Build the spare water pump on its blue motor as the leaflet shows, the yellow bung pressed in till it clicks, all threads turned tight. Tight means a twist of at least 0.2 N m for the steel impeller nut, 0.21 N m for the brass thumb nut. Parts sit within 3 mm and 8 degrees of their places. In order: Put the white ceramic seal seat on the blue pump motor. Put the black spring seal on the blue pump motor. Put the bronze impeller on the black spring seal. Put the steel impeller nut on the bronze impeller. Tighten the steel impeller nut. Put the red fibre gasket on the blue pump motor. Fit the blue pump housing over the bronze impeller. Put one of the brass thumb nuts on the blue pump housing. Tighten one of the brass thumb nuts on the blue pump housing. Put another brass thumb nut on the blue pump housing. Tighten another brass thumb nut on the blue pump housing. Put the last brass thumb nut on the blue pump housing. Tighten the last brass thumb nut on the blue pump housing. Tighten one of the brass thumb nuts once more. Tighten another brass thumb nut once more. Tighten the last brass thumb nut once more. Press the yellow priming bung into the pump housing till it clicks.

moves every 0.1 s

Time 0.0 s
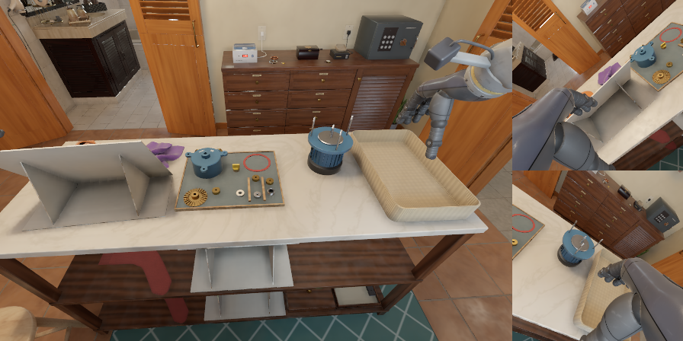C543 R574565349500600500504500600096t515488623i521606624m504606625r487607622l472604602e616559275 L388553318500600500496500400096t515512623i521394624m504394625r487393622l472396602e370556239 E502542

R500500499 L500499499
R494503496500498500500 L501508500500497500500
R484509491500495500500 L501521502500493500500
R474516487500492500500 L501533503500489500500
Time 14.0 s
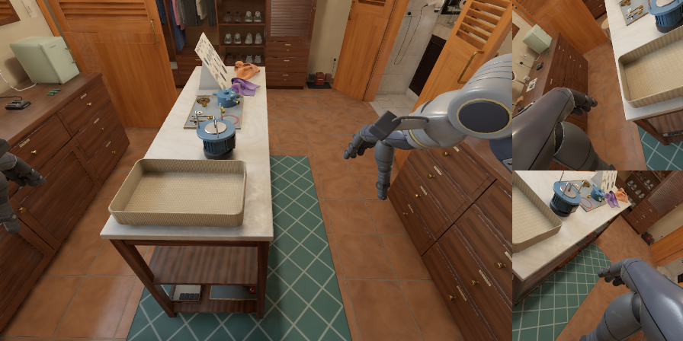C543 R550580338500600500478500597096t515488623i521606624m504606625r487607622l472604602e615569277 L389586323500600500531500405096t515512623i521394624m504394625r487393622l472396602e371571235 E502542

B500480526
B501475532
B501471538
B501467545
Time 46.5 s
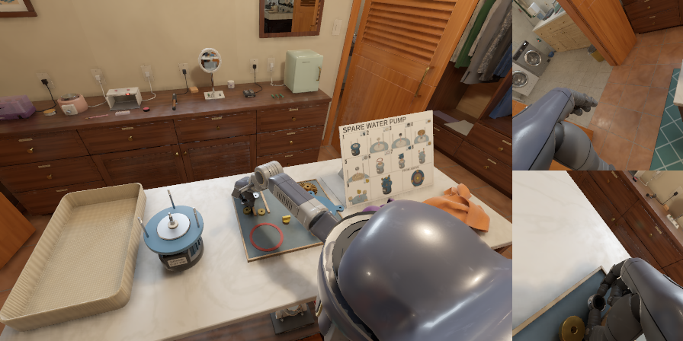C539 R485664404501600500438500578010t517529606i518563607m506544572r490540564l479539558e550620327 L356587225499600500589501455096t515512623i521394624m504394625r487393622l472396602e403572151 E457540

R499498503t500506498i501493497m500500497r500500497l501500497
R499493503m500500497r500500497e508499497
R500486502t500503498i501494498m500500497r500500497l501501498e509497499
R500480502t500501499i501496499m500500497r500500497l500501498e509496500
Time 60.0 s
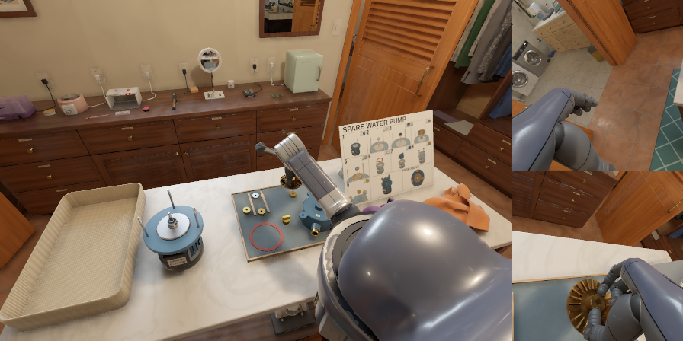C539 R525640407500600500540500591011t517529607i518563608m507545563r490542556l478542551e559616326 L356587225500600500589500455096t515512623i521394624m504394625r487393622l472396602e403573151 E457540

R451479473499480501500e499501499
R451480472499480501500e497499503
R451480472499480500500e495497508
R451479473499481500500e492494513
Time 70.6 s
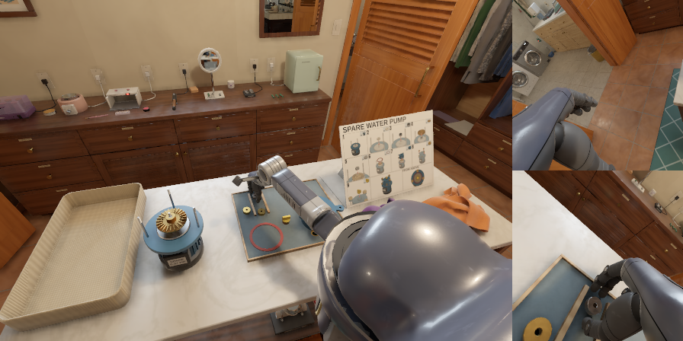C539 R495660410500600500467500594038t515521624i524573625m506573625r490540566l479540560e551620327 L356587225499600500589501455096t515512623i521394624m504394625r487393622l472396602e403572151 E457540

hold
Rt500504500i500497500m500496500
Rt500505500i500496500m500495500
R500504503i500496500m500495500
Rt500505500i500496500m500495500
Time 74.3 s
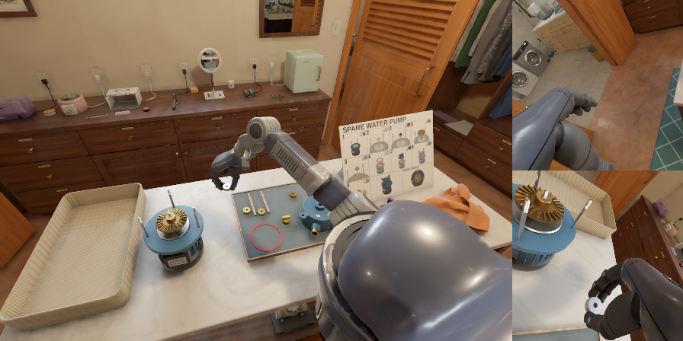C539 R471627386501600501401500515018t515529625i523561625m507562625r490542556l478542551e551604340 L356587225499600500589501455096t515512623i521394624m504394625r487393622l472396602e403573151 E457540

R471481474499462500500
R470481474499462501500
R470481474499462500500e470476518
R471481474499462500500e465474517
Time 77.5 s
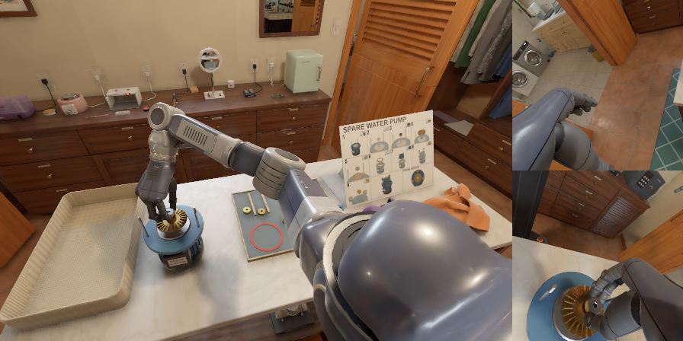C539 R439619353500600501476500403018t515529625i524561625m506562625r490543556l478542551e509584351 L357587225499600500589501455096t515512623i521394624m504394625r487393622l472396602e403572151 E457540

R498504503
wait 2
R499503503
R499503503500504500500
R499503503500522500500
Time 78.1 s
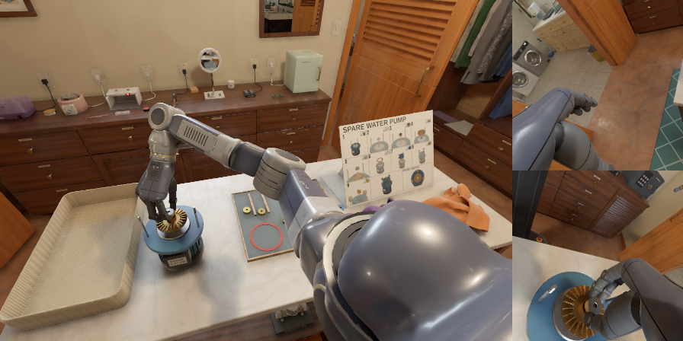C539 R439619353500600501474501403018t515529625i524561625m506562625r490543556l478542551e509584352 L357587225499600500589501455096t515512623i521394624m504394625r487393622l472396602e403572151 E457540

R499503503500541500500e540517502
R499503503500550500500
R499503503499553500500
R499503503499553501500e539516493
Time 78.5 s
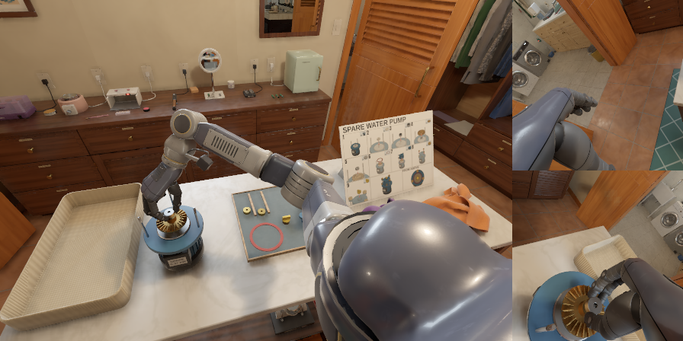C539 R439619353501600501418501442018t515529625i524561625m506562625r490543556l478542551e526593351 L357587225499600500589501455096t515512623i521394624m504394625r487393622l472396602e403572152 E457540

R499503503500552501500
R499503503500551501500
R500503503500551501500
R500503503500550500500
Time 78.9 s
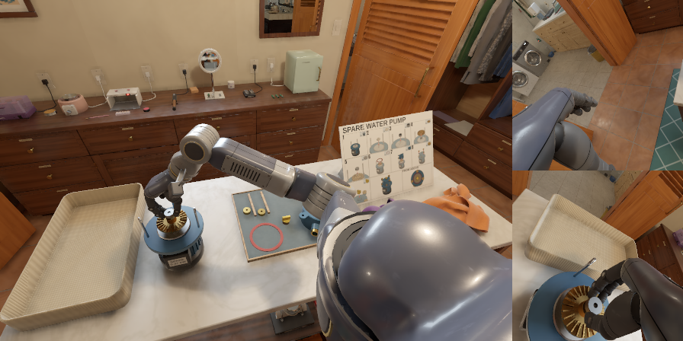C539 R439619353500600500401500516018t515529625i524561625m506562625r490543556l478542551e537598348 L356587225499600500589501455096t515512623i521394624m504394625r487393622l472396602e403573152 E457540

R500503503500550500500t502512497e485495505
R500503502500551500500
R500503502500551500500
R500503502501552500500e449492503
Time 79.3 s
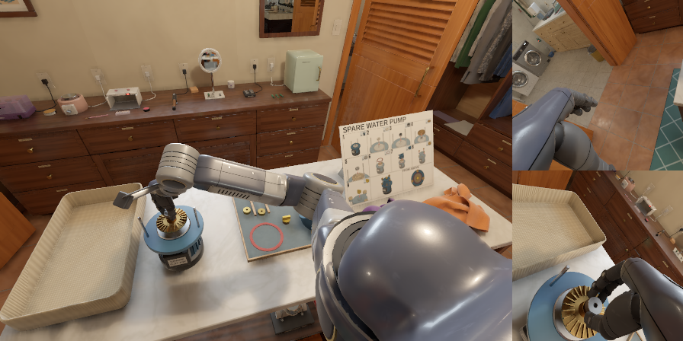C539 R439619353500600500439500579018t515529625i524561625m506562625r490543556l478542551e529598349 L357587225499600500589501455096t515512623i521394624m504394625r487393622l472396602e403572152 E457540

R500503502501552500500
R500503502500547499500e445492496
R499504501499541499500e455467505
R499504501500535499500t501509498i499497499m500494498e464441512
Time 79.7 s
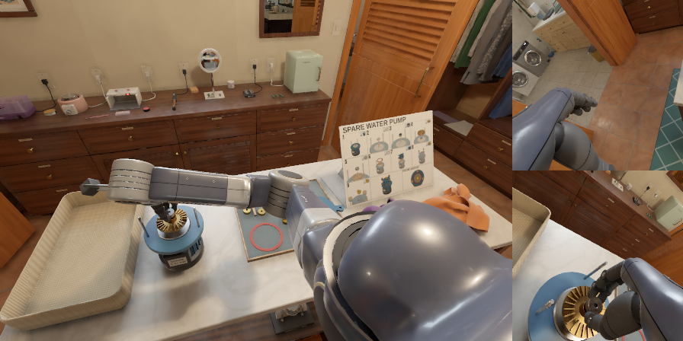C539 R439619354499600500505500600018t515529625i524561625m506562625r490543556l478542551e511592349 L357587225499600500589501455096t515512623i521394624m504394625r487393622l472396602e403572152 E457540

R500503502500522499500t501503499i500499499m500498499e475451508
Rt500499500i500501500m500501500
Rt500498500i500502500m500502500e489490499
Rt500497500i500504500m500503500
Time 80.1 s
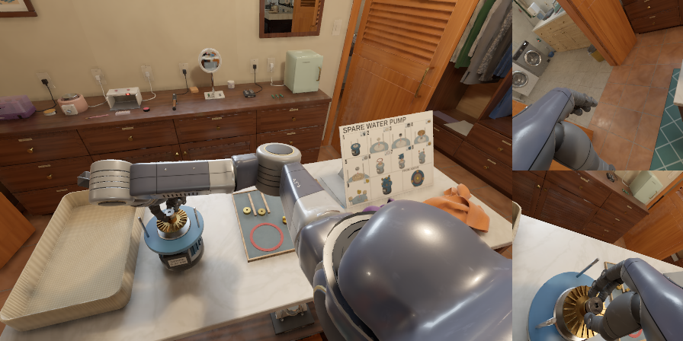C539 R439620354500600500524500597021t515527625i524562625m506564625r490543556l478542551e508580352 L357587225499600500589501455096t515512623i521394624m504394625r487393622l472396602e403573151 E457540

Rt500496500i500504500m500504500
Ri500506500m500504500r500498503l500499504
Rt500499500r500499503l500499503
Rr500498506l501498505
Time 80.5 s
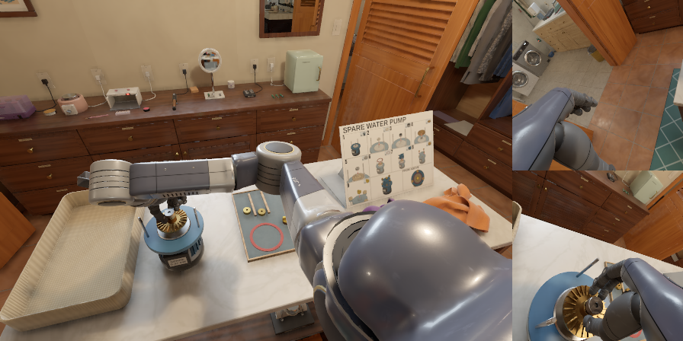C539 R439620353500600500524500597030t515524625i524568625m506568625r490542559l478541553e508580352 L357587225499600500589501455096t515512623i521394624m504394625r487393622l472396602e403572151 E457540

Rr500500504l501499502
Rr500500504l500500502
Rr500500502l500500502
Rr500500502
Rr500500502l500500502
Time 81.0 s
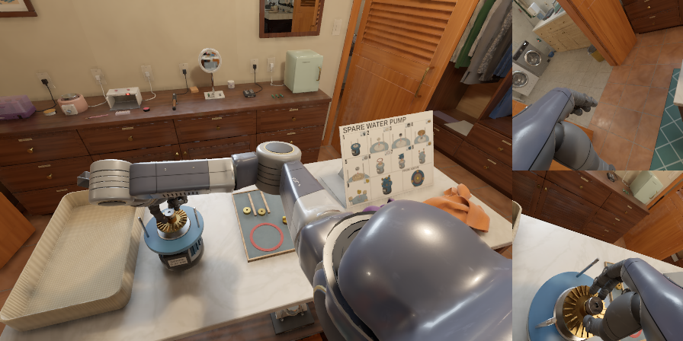C539 R439620354500600500524500597030t515524625i524569625m506569625r490541565l478540558e508580352 L357587225499600500589501455096t515512623i521394624m504394625r487393622l472396602e403572151 E457540

hold
Rr500499501l501500501
Rl501500501
R500502501
R501502501l500499501
hold
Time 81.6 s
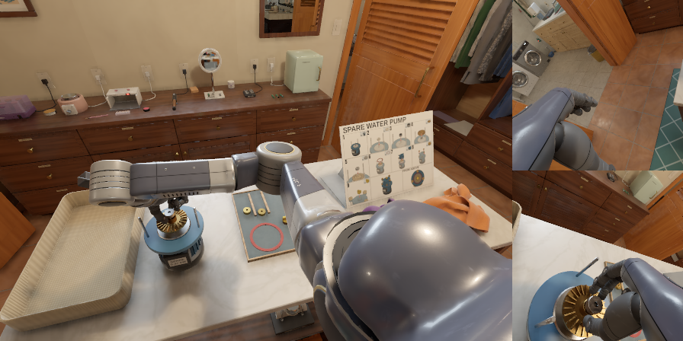C539 R439620353500600500524500597030t515524625i524569625m506569625r490540566l479539559e508580352 L357587225499600500589501455096t515512623i521394624m504394625r487393622l472396602e403572151 E457540

hold
hold
R499502502500479500500e510486505
R499502502500457500500
R501502502500449499500e541489508
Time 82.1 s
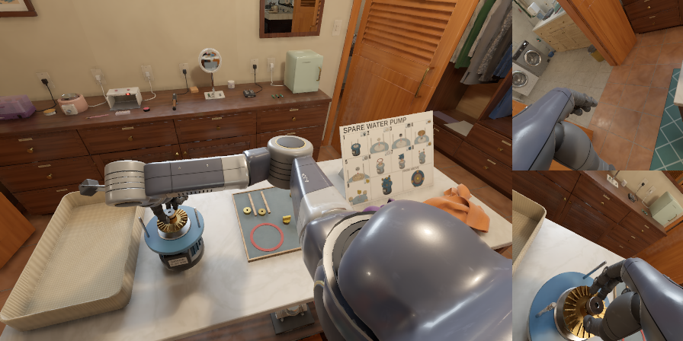C539 R439620353500600501493499600030t515524625i524569625m506569625r490540566l478539560e517577354 L357587225500600500589500455096t515512623i521394624m504394625r487393622l472396602e404573151 E457540

R501502502499448500500e545490505
R500502502499447500500
R500502501500448500500
R499502501500452500500e528498497
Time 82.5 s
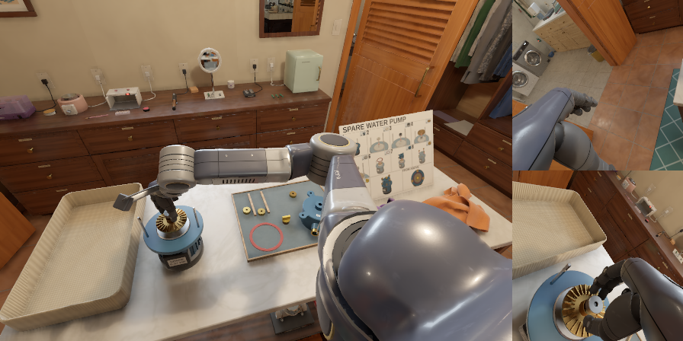C539 R439620353501600501425500566030t515524625i524569625m506569625r490540566l478539560e537577354 L357587225499600500589501455096t515512623i521394624m504394625r487393622l472396602e403572151 E457540

R499502502499456500500
R500501503499458501500
R500501503499458501500
R499501503499458500500
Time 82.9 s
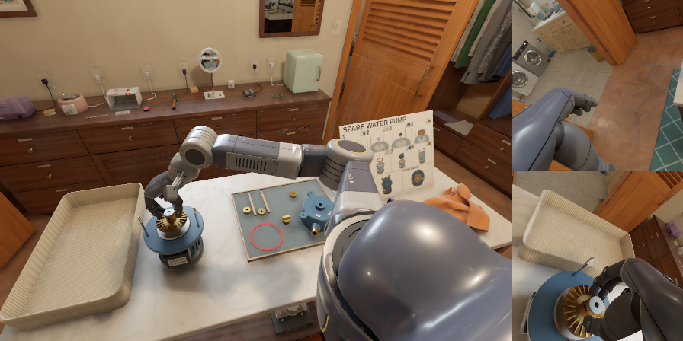C539 R439620353501600501400501507030t515524625i524569625m506569625r490540566l478539560e542580353 L356587225499600500589501455096t515512623i521394624m504394625r487393622l472396602e403572151 E457540

R499502503500456500500e481502503
R499502503500454500500
R499501503500451500500
R499502503500449500500e457489504
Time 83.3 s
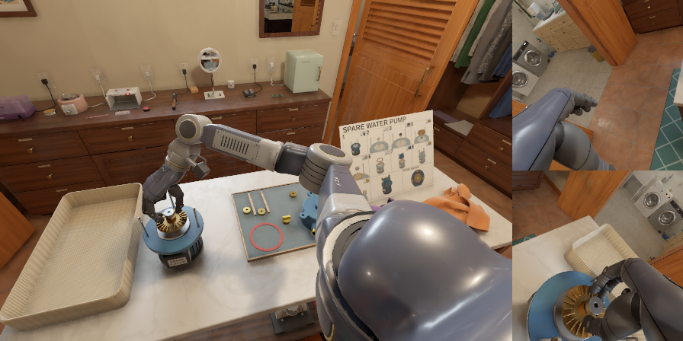C539 R439620353500600501419501441030t515524625i524569625m506569625r490540566l478539560e531583354 L356587225499600500589501455096t515512623i521394624m504394625r487393622l472396602e403572151 E457540

R499502503500448500500e451479503
R499502503500449500500
R499501503500466500500e466485497
R499501503500487499500
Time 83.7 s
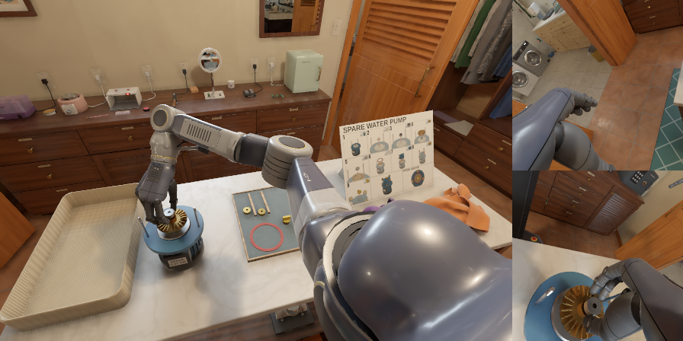C539 R439620353499600500474500403030t515524625i524569625m506569625r490540566l478539560e512577353 L357587225500600500589500455096t515512623i521394624m504394625r487393622l472396602e403572151 E457540

hold
Rt500504500i500498500m500497500
Rt500506500i500496500m500495500
Rt500506500m500495500
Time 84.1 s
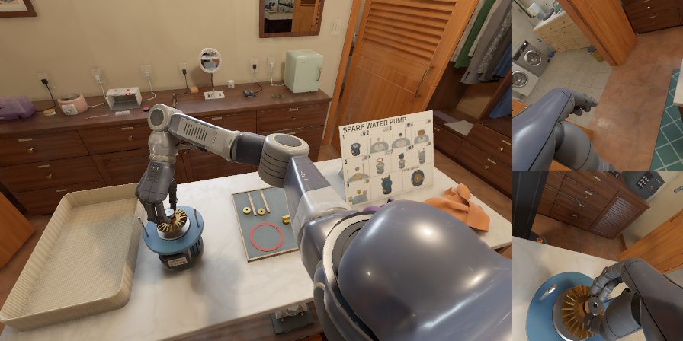C539 R439620353500600500476500403025t515527625i524567625m506566625r490540566l478539560e510576353 L357587225499600500589501455096t515512623i521394624m504394625r487393622l472396602e403572151 E457540

Rt500501500i500496501m500495500
Ri500496500m500495500
Ri500495500m500499500
Ri500494499
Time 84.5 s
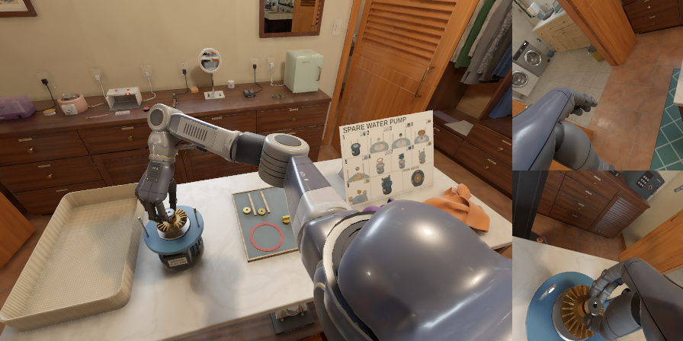C539 R439620353500600500476500403021t515526625i524561626m506562626r490540566l478539560e510576353 L357587225499600500589501455096t515512623i521394624m504394625r487393622l472396602e403573151 E457540

Ri499495500
Rt500507499i499499500m500497499
Rt501511497i499497498m500495498r500500498l500501498
R499502504500501500500t501509498i499498499m500496499r500500497l501500497
R499503503500517500500t501509498i499496499r500500497l501501497
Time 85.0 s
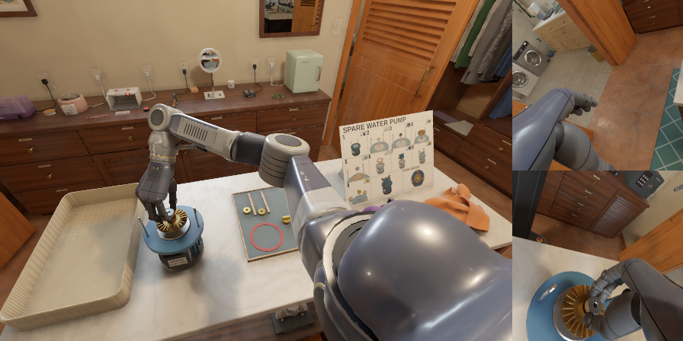C539 R439620353501600500472501404019t515528625i524561626m506562626r490540563l479539557e511576353 L357587225499600500589501455096t515512623i521394624m504394625r487393622l472396602e403572151 E457540

R499503503500538500500t500509498i499495499m500495498r500500497l501501497e544506505
R500502503500549501500t501511497i499494498m500494498r500500497
R500502503500552501500t501512497r500500497l500500498e553503500
R500502503500550501500t502513497i499493498m500493497r500500497l500500498
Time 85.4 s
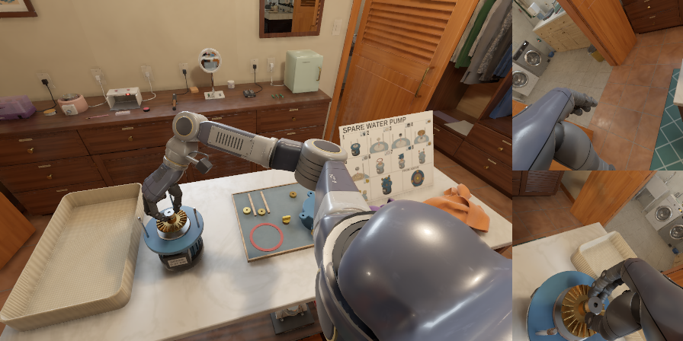C539 R439620353501600501415501447018t514529624i524561626m506562626r490540560l479540554e530580355 L357587225499600500589501455096t515512623i521394624m504394625r487393622l472396602e403573151 E457540

R499502502500548501500m500492497l500500498e535486499
R499502502500545501500r500501498l500501498
R500502502499542501500r500501498l500501498
R500502502499540501500t503514496e505482501
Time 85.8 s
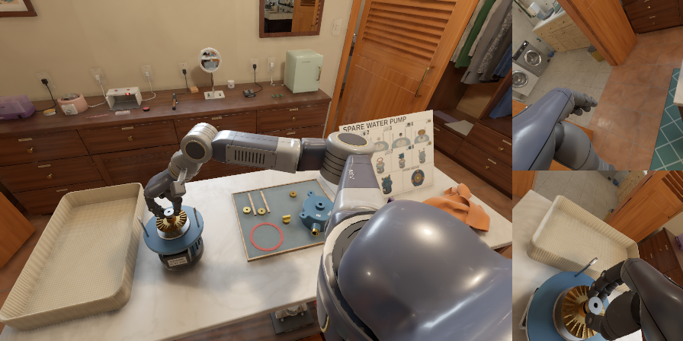C539 R439620353500600500401500510018t513529624i524560626m507562626r490541557l478541552e542575354 L357587225500600500589500455096t515512623i521394624m504394625r487393622l472396602e403572151 E457540

R500502502500540500500
R500502502500540500500r499501499l500501499
R500502501500542500500
R499503501500547500500e459489506
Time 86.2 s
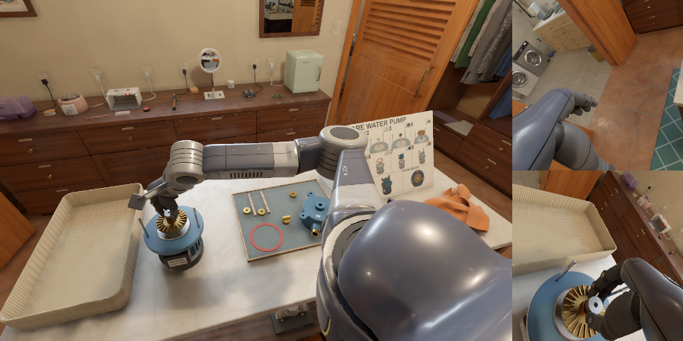C539 R439620353500600500425500567017t513529624i525560626m507562626r490542556l478542551e539573355 L357587225499600500589501455096t515512623i521394624m504394625r487393622l472396602e403573151 E457540

R499503502500550500500t505513497m499491496r500501499
R499502502500552499500e441492502
R499502501500553499500
R499502501500552499500e436490492
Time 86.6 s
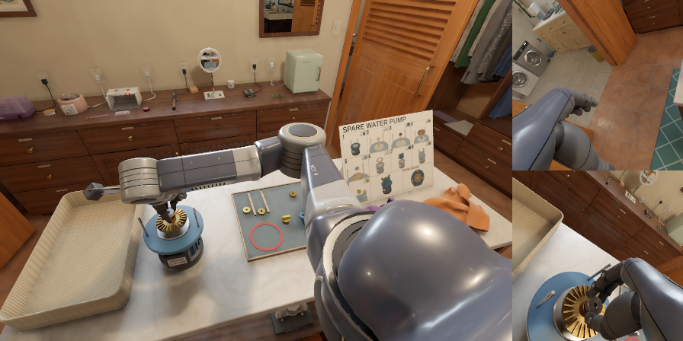C539 R439620353499600500494500600017t515529624i525560626m506562625r490543555l478542551e519571355 L356587225499600500589501455096t515512623i521394624m504394625r487393622l472396602e403572151 E457540

R499502501500544499500t502508498i499496498m500495498e447477491
R499502501500524499500t500501500i500499500m500499500e466478493
R499502501500507499500t500499500i500501500m500501500
Rt500497500i500503500m500502500
